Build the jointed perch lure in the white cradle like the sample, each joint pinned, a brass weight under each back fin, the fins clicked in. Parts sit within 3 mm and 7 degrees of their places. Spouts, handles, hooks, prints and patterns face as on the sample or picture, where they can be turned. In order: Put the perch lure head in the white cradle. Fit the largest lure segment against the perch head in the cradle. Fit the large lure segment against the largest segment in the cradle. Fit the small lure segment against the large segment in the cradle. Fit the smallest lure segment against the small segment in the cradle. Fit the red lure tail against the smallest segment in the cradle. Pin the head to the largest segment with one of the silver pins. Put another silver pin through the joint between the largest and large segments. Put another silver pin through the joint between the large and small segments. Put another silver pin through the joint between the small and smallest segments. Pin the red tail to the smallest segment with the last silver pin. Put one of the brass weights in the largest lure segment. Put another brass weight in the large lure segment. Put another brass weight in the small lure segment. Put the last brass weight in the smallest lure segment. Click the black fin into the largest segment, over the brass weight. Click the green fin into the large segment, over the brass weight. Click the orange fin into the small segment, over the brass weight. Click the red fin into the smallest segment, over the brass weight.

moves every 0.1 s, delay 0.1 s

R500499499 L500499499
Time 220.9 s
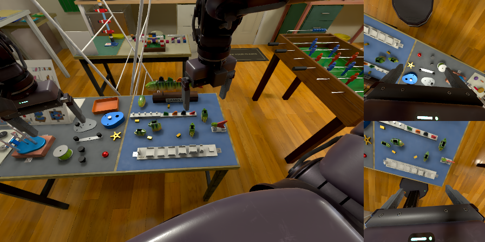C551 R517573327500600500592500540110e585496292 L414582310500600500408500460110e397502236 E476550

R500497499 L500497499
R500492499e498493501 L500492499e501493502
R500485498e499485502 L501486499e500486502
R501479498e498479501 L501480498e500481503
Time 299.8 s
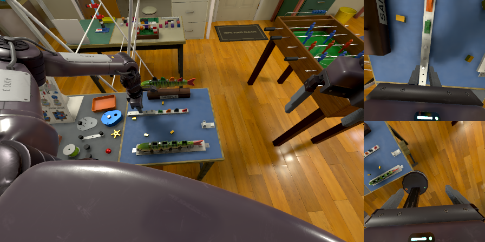C560 R577570293500600500595500470110e606493223 L444662363497600500507500400023e408551315 E518559

L501507500
L501508500
L501506499
L501503499
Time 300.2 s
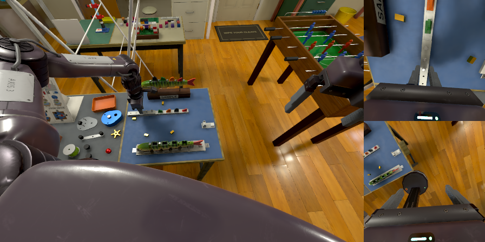C560 R577570293500600500595500470110e606493223 L444665363497600499507500400023e409553315 E518559

L500500499
hold
L500499499500500500484
hold
hold
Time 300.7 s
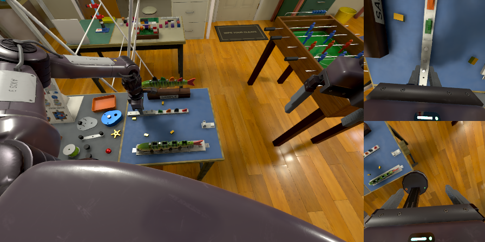C560 R577570293500600500595500470110e606493223 L444666363497600499507500400023e409553316 E518559

hold
hold
L500499498500500500497
hold
L500499499500500500497
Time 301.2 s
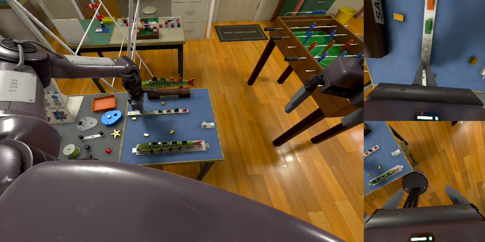C560 R577570293500600500595500470110e606493223 L444666363497600499507500400008e409553315 E518559

hold
hold
L500492499
L500483498
L501471497
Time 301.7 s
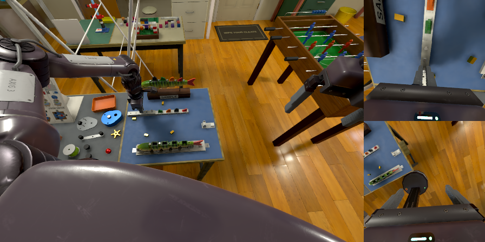C560 R577570293500600500595500470110e606493222 L444664363497600499507499400008e409553315 E518559

L504464494e493482496
L515467482
L526477468
L531485462500500500500
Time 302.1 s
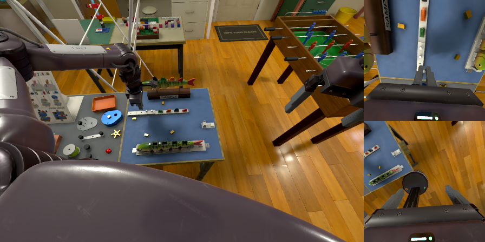C560 R577570293500600500595500470110e606493222 L447652360497600499507500400008e405546313 E518559

L533490460500500499500
L533493460
L533495459500500499500
L533495459
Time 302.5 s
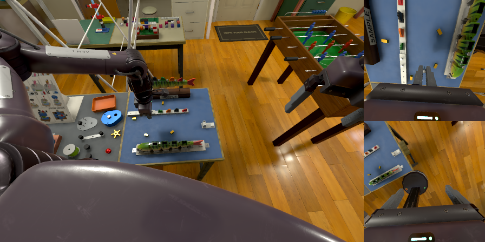C560 R577570294500600500595500470110e606493223 L463647341498600500507500400008e404545312 E518559

L532496459e517500511
L533498459500500499500e522501513
L533500461e524501514
L529504464
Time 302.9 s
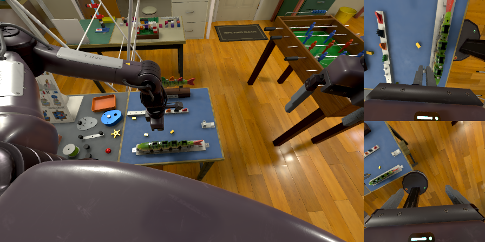C560 R577569294500600500595500470110e606493223 L477645323499600500507501400008e410545317 E518559

L523507471499500499500
L514509481
L507508491
L502506496
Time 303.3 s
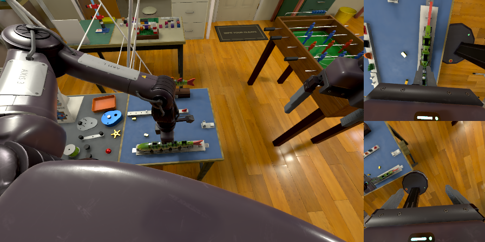C560 R577570294500600500595500470110e606493223 L486649313499600499507500400008e420549321 E518559

hold
hold
L499500499
hold
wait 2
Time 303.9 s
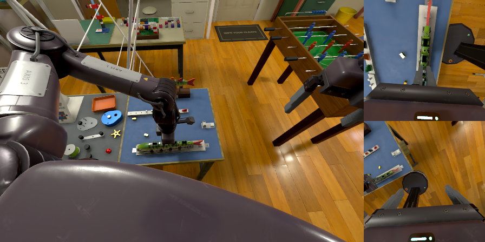C560 R577570294500600500595500470110e606493223 L486650312500600499507499400008e421550322 E518559

L500501501501500499500
L500502502
L500503500
L500504499
L500505499
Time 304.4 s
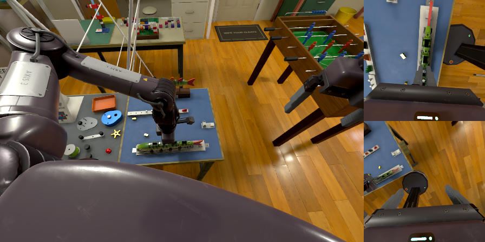C560 R577570294500600500595500470110e606493223 L487651313501600500507500400008e421550322 E518559

L499506500
L499508500
L500508499
L500507498
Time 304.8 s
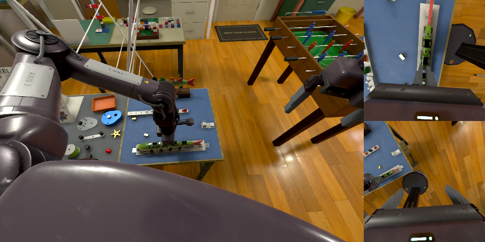C560 R577570294500600500595500470110e606493223 L486655313500600500507500400008e421552322 E518559

L500506499
hold
hold
L499500499
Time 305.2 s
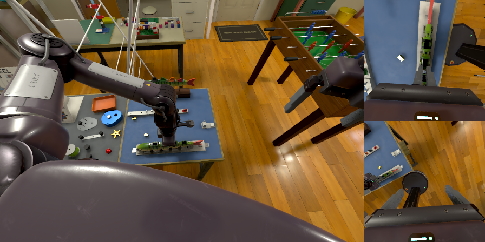C560 R577570294500600500595500470110e606493223 L487657313500600500507500400008e422554322 E518559

hold
hold
hold
L500499499500500500510
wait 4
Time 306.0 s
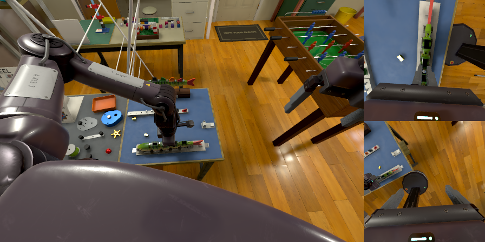C560 R577570294500600500595500470110e606493223 L487657313500600500507500400017e422554322 E518559

hold
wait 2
L499493499
L497487502
L489489515
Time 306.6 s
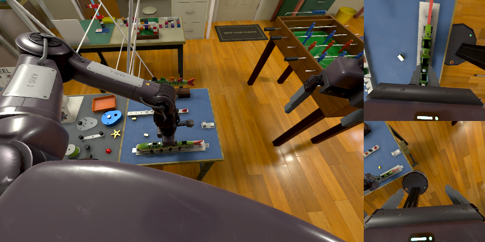C560 R577570294500600500595500470110e606493223 L486655313501600500507500400018e421553322 E518559

L479495529500500500505
L473500537
L472503539500500501500
L471505539
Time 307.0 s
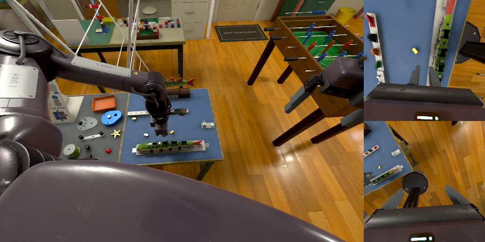C560 R577570294500600500595500470110e606493223 L477654326500600500507500400023e413550318 E518559

L472505539500500501500e492496496
L472506538e496496498
L472506539
L472506538500500501500
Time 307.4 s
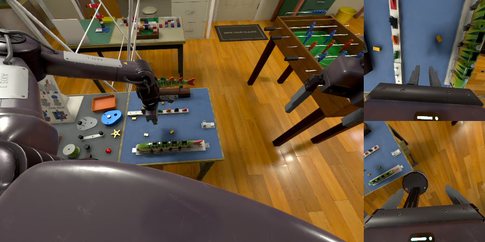C560 R577570293500600500595500470110e606493223 L465656344499600500507500400023e409548316 E518559

L473507537
L477508533
L482508526501500501500
L488506516
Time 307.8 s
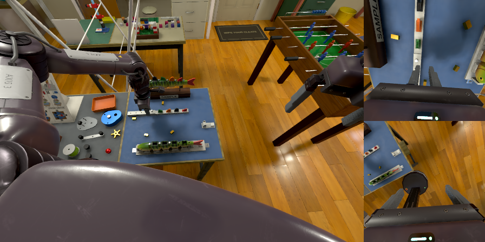C560 R577570293500600500595500470110e606493222 L455659358498600499507499400023e410549316 E518559

L493504508
L497503503
hold
hold
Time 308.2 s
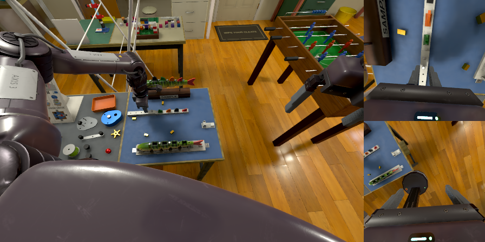C560 R577570293500600500595500470110e606493222 L451662363498600500507500400023e412551317 E518559

L500500498
hold
hold
hold
L501503500
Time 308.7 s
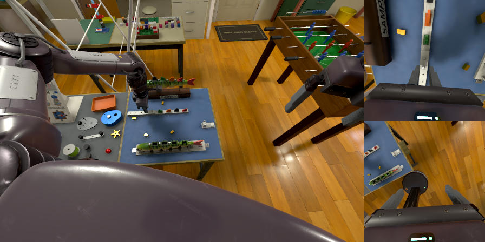C560 R577570293500600500595500470110e606493222 L451662363497600500507500400023e412551317 E518559

L502507501
L501507500
L500505499
L500503498
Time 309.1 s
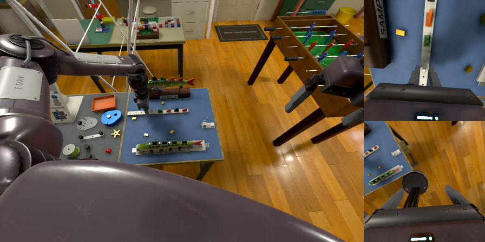C560 R577570293500600500595500470110e606493222 L451665364497600500507500400023e413552318 E518559

hold
L500499499
L500499499500500500484
hold
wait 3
